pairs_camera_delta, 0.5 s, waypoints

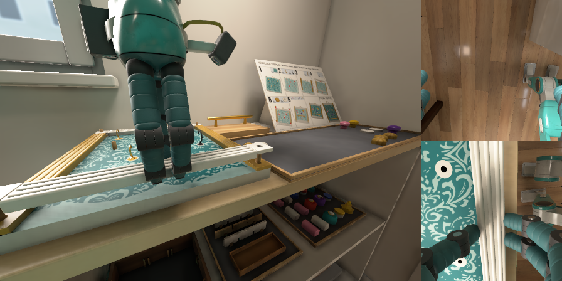R -52 22 162, 1 95 30, 39 28 -88, 22, tips 0 -20 145, 12 19 146, -12 19 146. L -457 -22 -36, -6 97 25, 91 -5 41, 126, tips 0 75 145, 12 -74 147, -12 -74 147. Base. Head -23 17. Camera 923, 0 -96 -30

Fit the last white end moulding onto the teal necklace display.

R: position x=+1 y=+13 z=+2 rotation rx=+0.0 ry=+0.0 rz=-0.1 grip=-15 thumb thumb_x=+0 thumb_y=+17 thumb_z=-7 index index_x=+0 index_y=-14 index_z=-5 middle middle_x=+0 middle_y=-14 middle_z=-5 | L: grip=-1 | base forward=+0 left=+0 turn_left=+0.0 | head pan=+0.1 tilt=+0.0
